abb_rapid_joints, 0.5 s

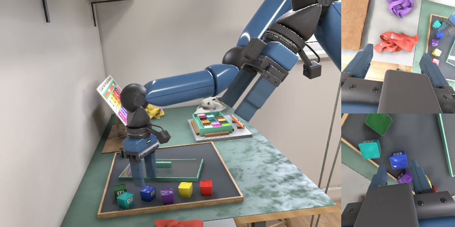R joints -7 36 52 0 -88 53, 637 -152 74, 0 0 -100, -72 -69 1, 47. L joints -12 3 139 0 -103 0, 495 131 313, 63 -13 -77, -20 -98 0, 94. Torso joints 720. Camera 750 650 457, -24 -94 -25, -96 27 -10
T_ROB_R: MoveAbsJ [-6.6,36.4,51.8,-0.2,-88.5,52.6], vmax, fine, tool0;
T_ROB_R: g_MoveTo 47.4;
T_ROB_L: MoveAbsJ [-11.5,3.4,139.4,0.0,-102.8,0.0], vmax, fine, tool0;
T_ROB_L: g_MoveTo 94.0;
Set_torso [719.9];

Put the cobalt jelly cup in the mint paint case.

T_ROB_R: MoveAbsJ [-6.4,36.5,48.8,-0.1,-85.4,52.4], vmax, fine, tool0;
